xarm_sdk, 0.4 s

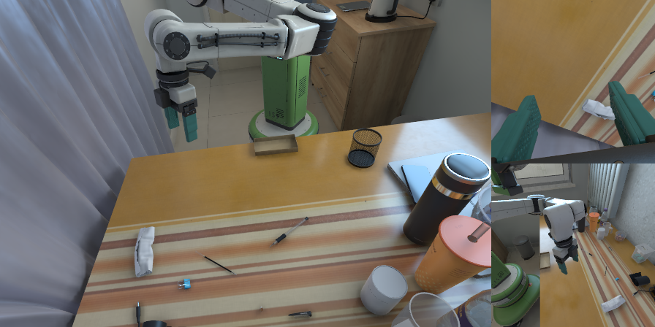R 651 194 241, 14 -3 -99, 10 99 -1, 72. Camera 917 686 620, -49 -52 -70, -65 75 -10
arm.set_servo_cartesian([651.2, 193.6, 241.3, -179.2, 8.4, 174.4])
arm.set_gripper_position(650)

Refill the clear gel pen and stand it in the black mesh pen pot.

arm.set_servo_cartesian([649.8, 283.0, 186.6, -179.3, 11.8, 172.2])
arm.set_gripper_position(587)
